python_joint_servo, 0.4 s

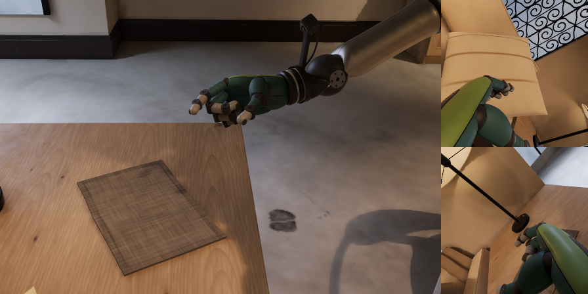R joints -29 20 -8 99 25 13 80, 409 -220 777, 68 72 -13, 71 -70 -10, 50, tips 15 1 124, 15 89 125, 6 44 74, -10 40 66, -21 39 60. L joints -36 45 2 86 9 45 131, 362 407 836, 54 -84 11, -84 -52 15, 96, tips 15 12 123, 21 -106 124, 4 -106 125, -13 -107 122, -28 -104 102. Camera 549 399 1097, -20 -83 -52, -98 22 2
right.servo_j([-0.508, 0.349, -0.140, 1.735, 0.439, 0.231, 1.395])
right.gripper.move(0.050)
right.move_thumb(0.015, 0.001, 0.124)
right.move_index(0.015, 0.089, 0.125)
right.move_middle(0.006, 0.044, 0.074)
right.move_ring(-0.010, 0.040, 0.066)
right.move_little(-0.021, 0.039, 0.060)
left.servo_j([-0.635, 0.782, 0.037, 1.494, 0.153, 0.785, 2.280])
left.gripper.move(0.096)
left.move_thumb(0.015, 0.012, 0.123)
left.move_index(0.021, -0.106, 0.124)
left.move_middle(0.004, -0.106, 0.125)
left.move_ring(-0.013, -0.107, 0.122)
left.move_little(-0.028, -0.104, 0.102)

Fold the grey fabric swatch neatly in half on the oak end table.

right.servo_j([-0.475, 0.230, -0.047, 1.871, 0.386, -0.267, 1.325])
right.gripper.move(0.024)
right.move_thumb(0.015, 0.021, 0.124)
right.move_index(0.015, 0.076, 0.125)
right.move_ring(-0.010, 0.041, 0.066)
right.move_little(-0.022, 0.038, 0.060)
